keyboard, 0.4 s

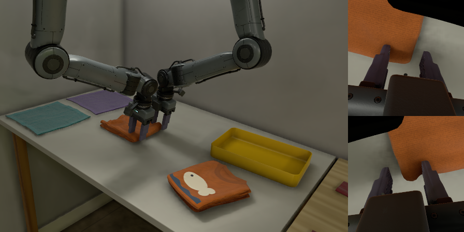R -27 573 1220, -13 99 11, -76 -17 62, 49. L -107 573 1120, -14 98 11, 76 18 -62, 49. Base. Camera 612, 2 40 92, 100 -6 0

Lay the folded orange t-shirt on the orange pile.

R> f16 L> f16
